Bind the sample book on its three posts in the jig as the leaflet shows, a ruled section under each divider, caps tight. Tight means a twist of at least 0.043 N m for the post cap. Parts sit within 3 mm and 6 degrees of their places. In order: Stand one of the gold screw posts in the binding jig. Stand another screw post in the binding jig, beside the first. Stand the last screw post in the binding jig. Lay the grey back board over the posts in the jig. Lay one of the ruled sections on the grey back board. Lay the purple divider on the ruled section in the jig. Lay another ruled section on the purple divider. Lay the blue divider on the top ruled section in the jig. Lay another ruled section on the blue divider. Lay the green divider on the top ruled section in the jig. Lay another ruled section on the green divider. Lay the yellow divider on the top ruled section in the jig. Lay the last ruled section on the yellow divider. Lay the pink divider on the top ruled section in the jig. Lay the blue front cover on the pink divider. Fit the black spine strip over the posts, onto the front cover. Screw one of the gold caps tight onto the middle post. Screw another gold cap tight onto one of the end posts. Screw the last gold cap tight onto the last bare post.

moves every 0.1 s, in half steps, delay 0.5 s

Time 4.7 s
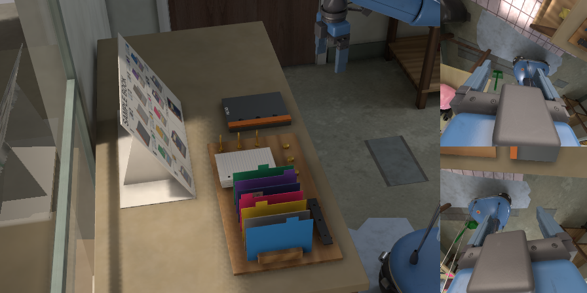C539 R558722615500600500463500593094e635682607 L586701425500600500463500593094e645666473

hold
B500497499
B501490496
R499500502 B501481491
B501471487
B501463483
L497494512 B502456480
B502450477
B502445475
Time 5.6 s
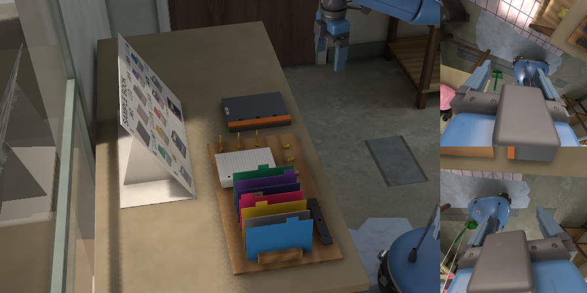C539 R557721618500600501463499593094e634682609 L584701427500600500464499593094e644666475

B502443474
B502442474
B501443474
B501445475
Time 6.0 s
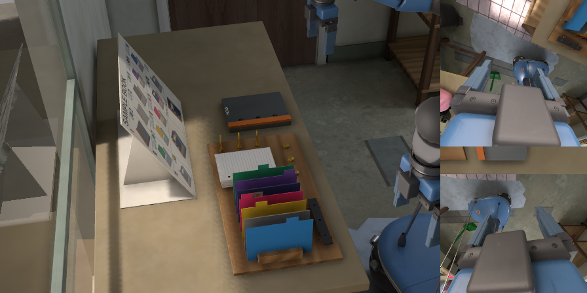C539 R553722642500600500469500595094e630682626 L569701450500600500469500595094e633666491

B502449476
B502454479
B501460482
B501468486
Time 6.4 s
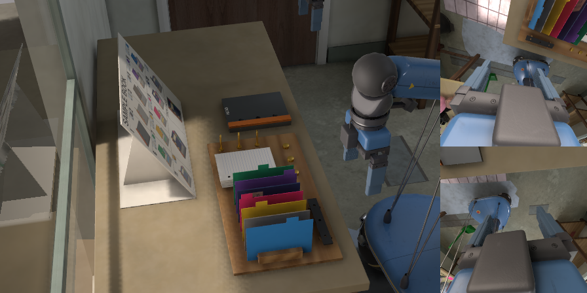C539 R550722676500600500477500597094e626682653 L550701484500600500477500597094e618666519

B501477489
B501487494
hold
hold
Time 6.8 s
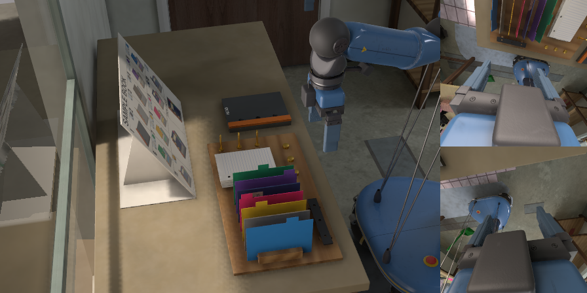C539 R549722706500600500483500599094e623682679 L536701514500600500483500599094e606666545

hold
hold
hold
hold
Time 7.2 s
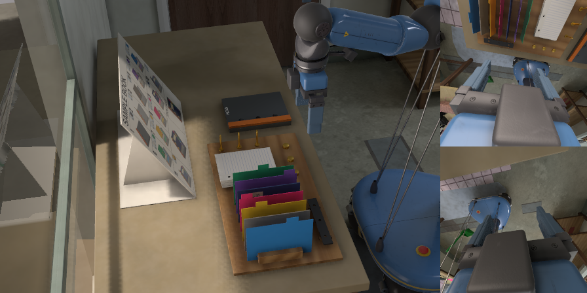C539 R550722718500600500486501599094e623682690 L532700527500600499486501599094e601666558

R489494488503490505460 L492498519499500502460
R477486466505476510460 L486498531499500504460
R464478445510464515460 L481500544498500506460
R452474431513454520500 L473500557500500508500
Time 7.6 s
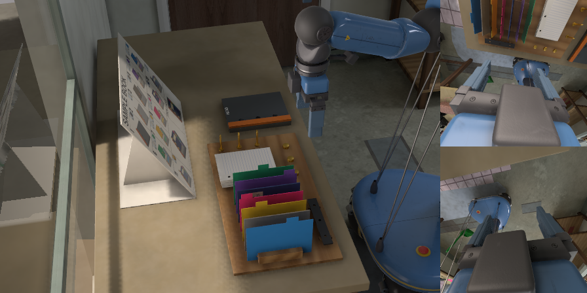C539 R550722716500600500486500599094e623682690 L532701524500600500486500599094e601666558

R442470422513444525500 L466498571499500510460
R437466417515440527460 L461496582499500510460
R436466414515438527460 L462496587498500512460
R435466412515436527460 L462498585498500512500
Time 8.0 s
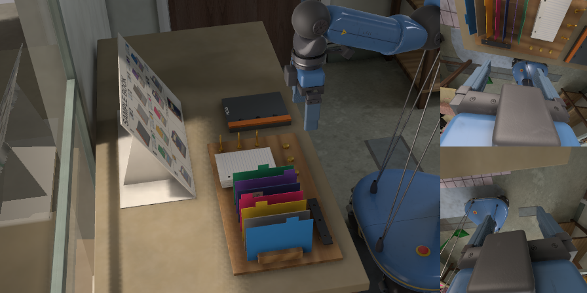C539 R546720712495600503474496597094e623682690 L530701530498600499486501599094e601667559

R435464412517436528460 L463498583499498510500
R435462410516436530500 L461498582499498510500
R435464410514438529500 L462498578498500512500
R438466415515440527500 L466498573499500510500
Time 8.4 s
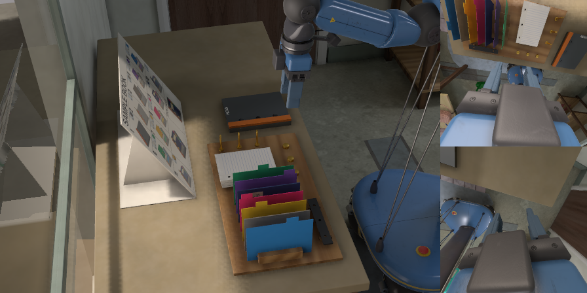C539 R533713694474596508439477576047e624683687 L522700546491600498486500599041e600668566

R445470427512448522500 L473498561500500508500
R454476443511456518500 L479498548500500508500
R467480457508466515500 L483498537
R478486468505476512500 L488498526501500504500
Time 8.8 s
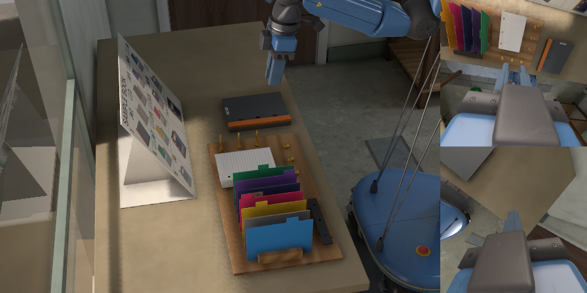C539 R518705674452588502418454535000e621682685 L514700565482598497485501599022e599669574

R484490476502484509500 L492498519
R490494485503490505500 L494498513499500502500
R495496494
R498498499
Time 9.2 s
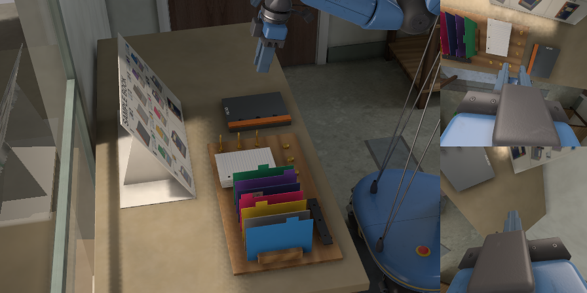C539 R507699659440580490420440499000e615681683 L508700578476597496485500599022e598668580

hold
L502500501
hold
hold
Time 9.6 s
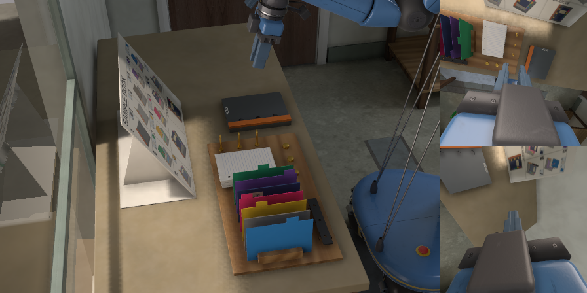C539 R504697655437577485424436489000e613681682 L506700582475597496485500599022e597667582

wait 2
R500502500 L500502500
R500510500e502510501 L500510500e500510500
R502522501e502524501 L500520500e500524500
R502532501e500536500 L500532500e500536500
R500540500e500540500 L500540500e500540500
R498550499e504542501 L500550500e502542499
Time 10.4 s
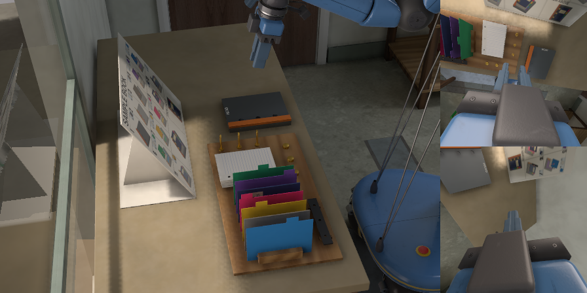C539 R504697655437577485424436489000e613681682 L506700582475597496485500599022e597668582

R500548500e504540501 L500548500e502542501
R502542501e502540501 L500542500e502540501
R502538501e500540500 L500538500e500540500
R500540500e500540500 L502538501e500542500
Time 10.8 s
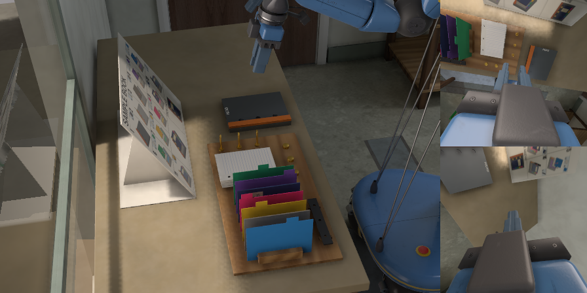C539 R504702655437577485424436489000e613685682 L506704582475597496485500599022e597672582

R500540500e500540500 L500538500e500540500
R500540500e500540500 L500542500e500540500
R500538500e500540500 L500538500e500540500
R500538500e500540500 L500538500e500540500
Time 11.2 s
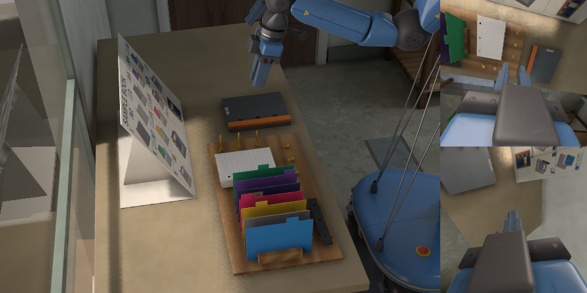C539 R504713655437577485424436489000e613694682 L506715582475597496485500599022e598681582

R500538500e500540500 L500538500e500540500
R502538501e500540500 L502538501e500540500
R500540500e502540501 L502540501e502540501
R500540500e502540501 L500540500e500540500
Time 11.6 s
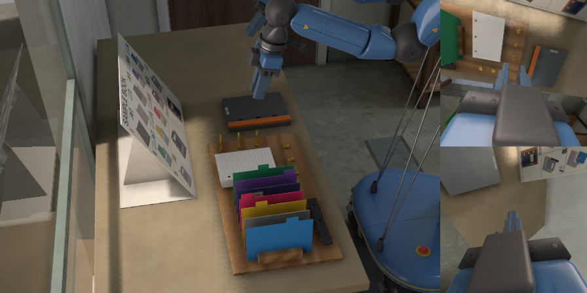C539 R504722655437577485424436489000e613703682 L506724582475597496485500599022e598690582

R500538500e500540500 L500538500e500540500
R500536500e500540500 L500536500e500540500
R500536500e500540500 L500536500e500540500
R502530501e498540499 L500530500e498538499
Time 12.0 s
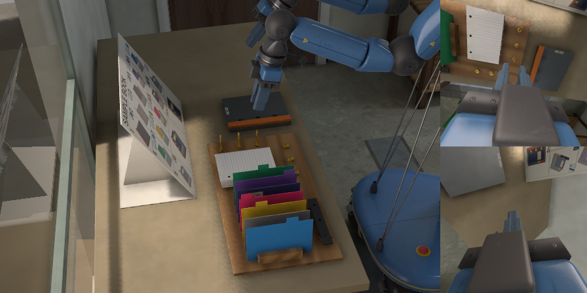C539 R504731655437577485424436489000e613712682 L506733582475597496485500599022e598699582

R502518501e498530499 L500518500e498530499
R500508500 L500508500
hold
hold
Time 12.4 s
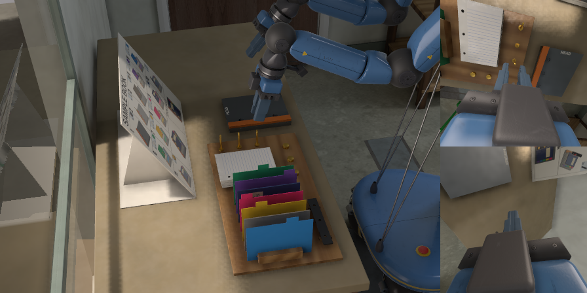C539 R503739655437577485424436489000e613721682 L506742582475597496485500599022e598708582

hold
hold
L499516504500502500500
L498530508
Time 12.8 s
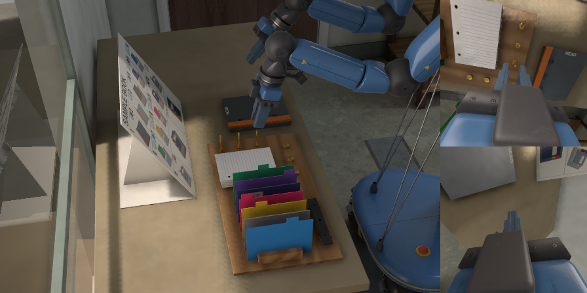C539 R504744655437577485424436489000e613727682 L506746582475597496485500599022e597714582

L498534508
L498530506
L499528502
L500528500
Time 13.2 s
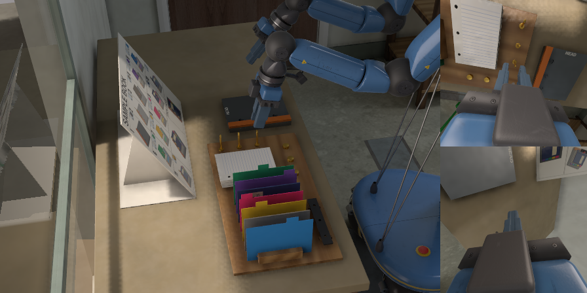C539 R504744655437577485424436489000e613727682 L506746582475597496485500599022e597714582

L500526500
L500520500
L502510501
hold
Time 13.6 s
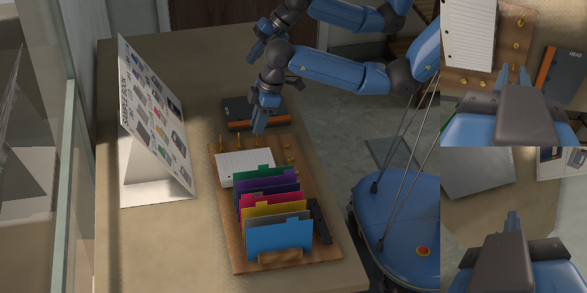C539 R503744655437577485424436489000e613727682 L506753583475597496486500599022e598715582

L500500500
L500500500502502501477
hold
L500498500500500500500
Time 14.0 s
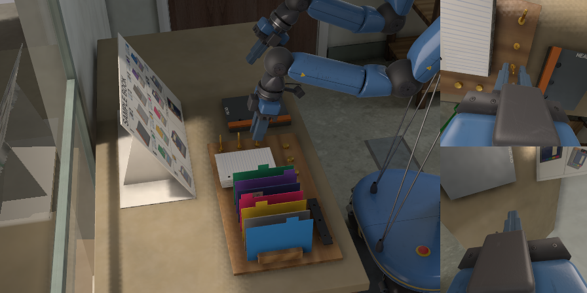C539 R504744655437577485424436489000e613727682 L506759583475597496486500599022e599715582

L500500500
L500500500
hold
hold
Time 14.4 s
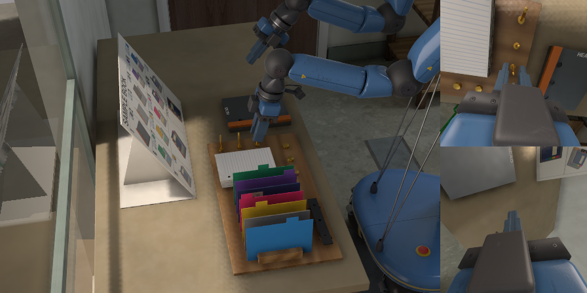C539 R504744655437577485424436489000e613727682 L506759583474597497486499599022e599716582

hold
L501482504
L500466513499500502500
L492466527498500506500
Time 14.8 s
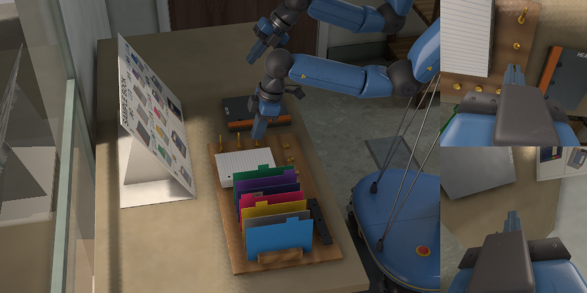C539 R504744655437577485424436489000e613727682 L506759583475597497486500599003e599716582

L481476542499500510500
L469486562497500516500
L463492577497500518500
L467496576499500518500
L474500565499500516500
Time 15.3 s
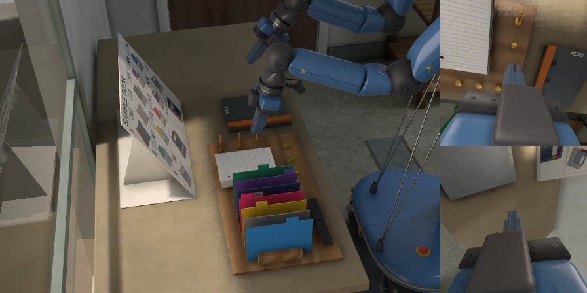C539 R503744655437577485424436489000e613727682 L505755585473596496486500599003e599715583

L485508550498500512500
L492514533500500508500
L496516520
L499514510
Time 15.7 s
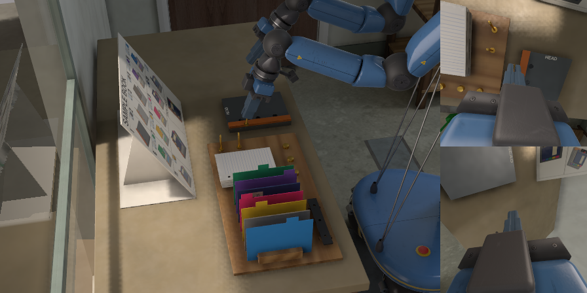C539 R504744655437577485424436489000e613727682 L499752600462592495486500599003e598714588

L501508504
hold
hold
hold
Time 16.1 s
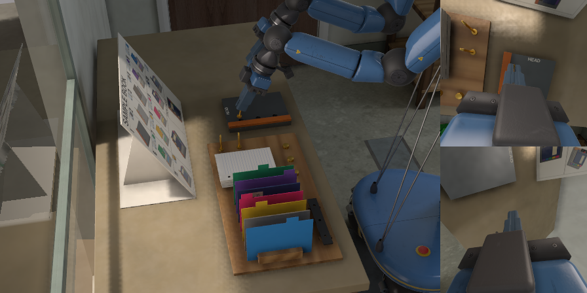C539 R504744655437577485424436489000e613727682 L496754610455589494486499599003e598714593

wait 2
L502506501
L506510502
L506510502
L504508501
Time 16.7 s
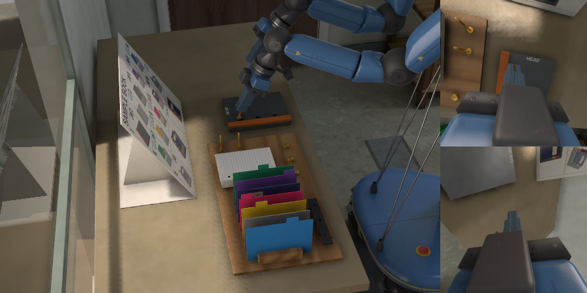C539 R504744655437577485424436489000e613727682 L496756611455589494486499599003e598714593

L504504501499500496500
L504502501500500492500
L498500499503500484500
L496500499504500478500
L496500499504500478500
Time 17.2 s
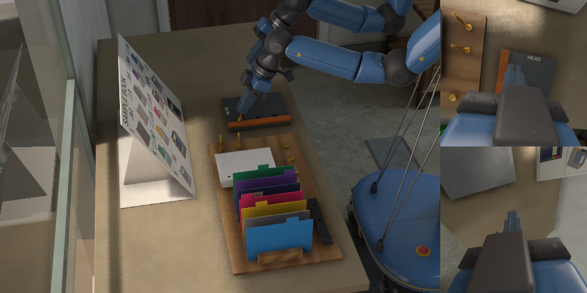C539 R504744655437577485424436489000e613727682 L496757611455589494486499599003e599714593

L496500499504502480500
L498500499502500488500
hold
L502498501500500500500
